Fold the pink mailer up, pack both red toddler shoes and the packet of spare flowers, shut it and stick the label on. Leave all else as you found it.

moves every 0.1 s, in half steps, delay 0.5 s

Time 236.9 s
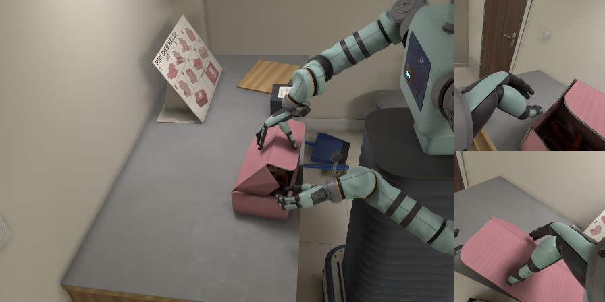C540 R517686472506595471405514528081t513490603i517589604m504590605e558668545 L517699437433541562569502573032t513483605i517438605m503438605e619694382

L473498484490536500500
L472498486490536500500
Rt500501501 L472496486490536500500
L472496486489534502500
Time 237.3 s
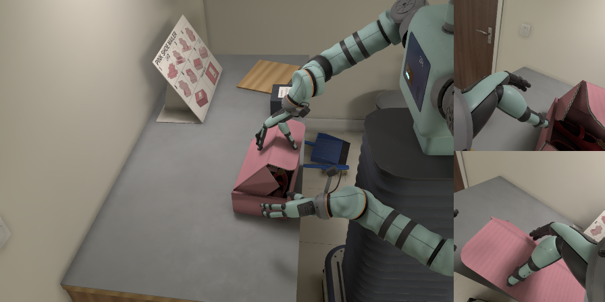C540 R516686472506595471405514528081t513489603i517589604m504590605e558668545 L512698432452546575586506551077t513505605i518415606m503414606e608679363

R504498503 L474498489489534502500
L475500495489536502500
Rt500501500 L477502503489536504500
L479506512491534506500e442480525
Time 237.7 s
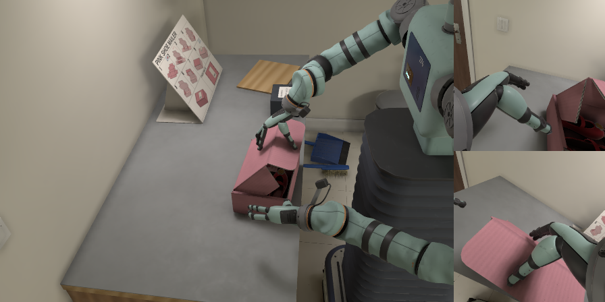C540 R516686472506595471405514528081t512489603i517589604m504590605e558668545 L506699429474552581596509525081t513510603i518413605m503411606e594662354

L480508518492534509500
L482508521492534509500
L479506522492534511500
L479508522494534511500
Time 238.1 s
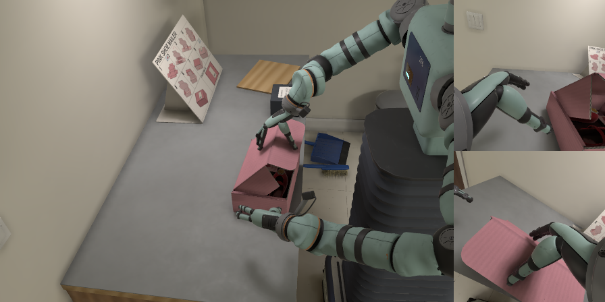C540 R516686472506595471405514528081t513489603i517589604m504590605e558668545 L499700427497558581599512494081t513510603i518412605m503411606e576644354

Rt500499499 L481508523494534509500
Rt499498498 L481508523492534511500
Rt499497498 L479508522492534511500
L481508523492534509500
